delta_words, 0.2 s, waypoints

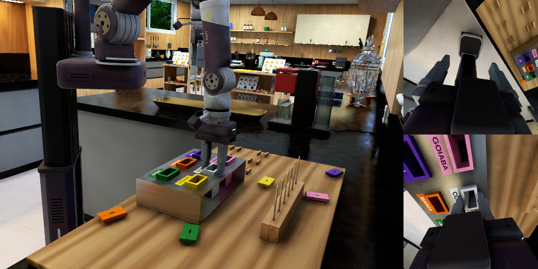R 47 303 787, 0 100 0, 89 0 -46, 33. L -12 67 1258, 0 100 0, 21 0 -98, 94. Base. Camera 404, 1 27 96, 100 -6 0

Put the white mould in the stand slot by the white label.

R away 1 tipaway 0 open 23 L right 0 B500500500
